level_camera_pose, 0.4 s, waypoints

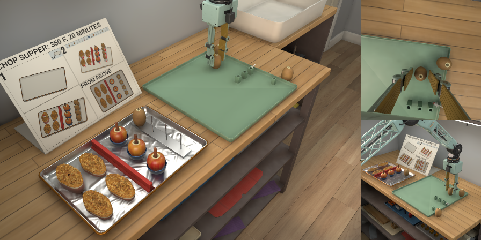R 143 676 1197, 0 100 0, 70 0 71, 58. Camera 728, -1 65 76, 100 1 0
R536669549500600500570500571058

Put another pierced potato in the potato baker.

R536669549500600500570500572037
